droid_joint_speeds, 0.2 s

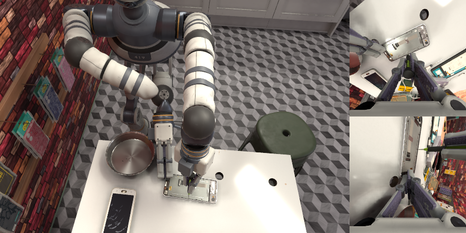R joints 138 -16 65 74 54 64 10, 579 156 23, 82 11 -55, 55 8 83, 0. L joints 151 1 1 31 -1 -80 -29, 629 229 91, 15 0 -99, 46 88 7, 10. Torso joints 308. Camera 891 196 745, -59 -3 -81, -8 100 2

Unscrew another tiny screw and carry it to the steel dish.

[0.01, 0.01, 0.01, 0.01, 0.01, 0.01, 0.00, 1.00, 0.05, 0.08, 0.27, 0.10, -0.29, 0.05, -1.92, 1.00, 0.000]
